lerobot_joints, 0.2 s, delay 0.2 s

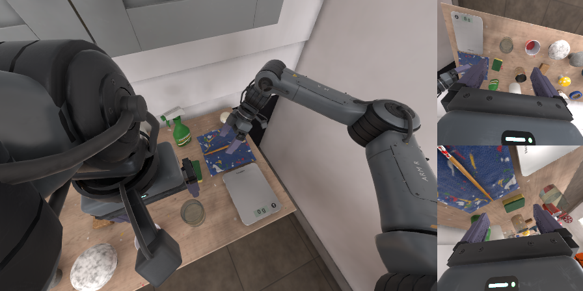R joints 85 46 -85 82 -75 29 53, 536 -191 1026, -12 57 -81, -95 16 25, 94. L joints 163 15 -117 117 -48 60 -162, 320 33 1284, 0 0 -100, 0 100 0, 94. Torso joints 443. Camera 223 -27 1562, 49 -21 -85, -39 -92 0
{"right_j1.pos": 85.3, "right_j2.pos": 45.7, "right_j3.pos": -85.1, "right_j4.pos": 81.7, "right_j5.pos": -75.2, "right_j6.pos": 28.8, "right_j7.pos": 53.5, "right_grip.pos": 100, "left_j1.pos": 163.1, "left_j2.pos": 15.4, "left_j3.pos": -116.8, "left_j4.pos": 117.3, "left_j5.pos": -48.0, "left_j6.pos": 59.6, "left_j7.pos": -161.6, "left_grip.pos": 100, "t1.pos": 442.9}

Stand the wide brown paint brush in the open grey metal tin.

{"right_j1.pos": 90.5, "right_j2.pos": 39.4, "right_j3.pos": -95.3, "right_j4.pos": 75.1, "right_j5.pos": -74.2, "right_j6.pos": 21.1, "right_j7.pos": 42.9, "right_grip.pos": 100, "left_j1.pos": 162.9, "left_j2.pos": 15.5, "left_j3.pos": -116.8, "left_j4.pos": 117.5, "left_j5.pos": -48.0, "left_j6.pos": 59.4, "left_j7.pos": -161.5, "left_grip.pos": 100, "t1.pos": 444.0}
